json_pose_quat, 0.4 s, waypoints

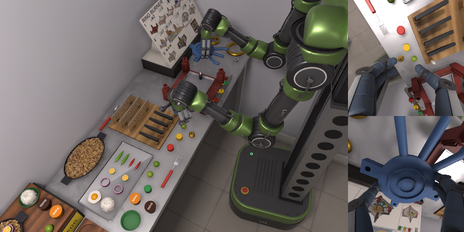R 514 -275 992, 13 4 -99, -36 93 0, 105, tips 0 -61 145, 12 62 147, -12 62 147. L 500 200 1012, 0 0 -100, 74 -67 0, 37, tips 0 28 145, 12 -27 146, -12 -27 147. Base. Camera 212 880 2011, 25 -54 -80, -95 -30 -9
{"right": {"position": [0.514, -0.275, 0.992], "rotation": [0.068, -0.181, 0.981, 0.010], "gripper": 0.105, "thumb": [0.000, -0.061, 0.145], "index": [0.012, 0.062, 0.147], "middle": [-0.012, 0.062, 0.147]}, "left": {"position": [0.500, 0.200, 1.012], "rotation": [0.000, 0.915, 0.404, -0.001], "gripper": 0.037, "thumb": [0.000, 0.028, 0.145], "index": [0.012, -0.027, 0.146], "middle": [-0.012, -0.027, 0.147]}, "base": [0.000, 0.000, 0.000]}

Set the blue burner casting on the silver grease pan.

{"right": {"position": [0.518, -0.113, 0.987], "rotation": [0.053, -0.180, 0.982, 0.008], "gripper": 0.091, "thumb": [0.000, -0.011, 0.140], "index": [0.012, 0.020, 0.145], "middle": [-0.012, 0.020, 0.145]}, "left": {"position": [0.500, 0.201, 1.012], "rotation": [0.001, 0.915, 0.404, -0.001], "gripper": 0.038}}
